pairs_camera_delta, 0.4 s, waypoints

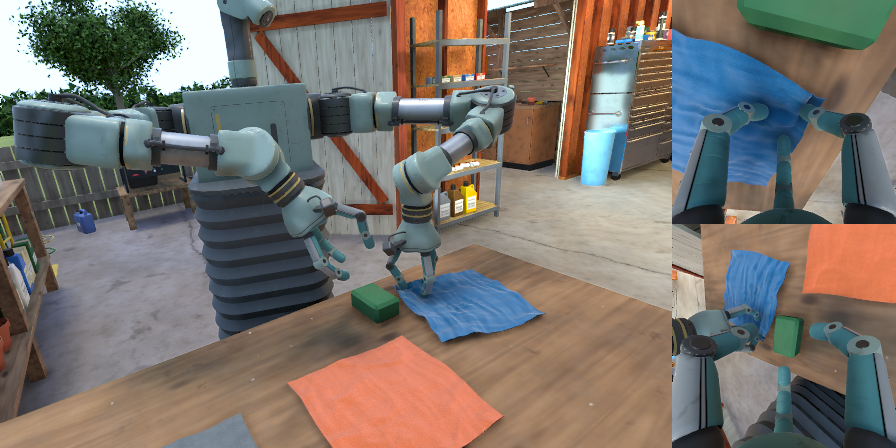R 24 59 701, 65 71 29, -76 63 17, 67, tips 0 -41 146, 36 21 147, -36 21 147. L 174 130 840, 8 94 33, -95 -3 30, 42, tips 0 29 146, 25 -15 147, -25 -15 147. Camera 428, -8 -94 -33

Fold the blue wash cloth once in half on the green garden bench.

R: position x=+0 y=+0 z=+0 grip=-1 thumb thumb_x=+0 thumb_y=+0 thumb_z=+0 index index_x=+0 index_y=+0 index_z=-1 middle middle_x=+0 middle_y=+0 middle_z=+0 | L: position x=+0 y=+3 z=+1 thumb thumb_x=+0 thumb_y=+0 thumb_z=+0 index index_x=+0 index_y=+0 index_z=+0 middle middle_x=+0 middle_y=+0 middle_z=+0
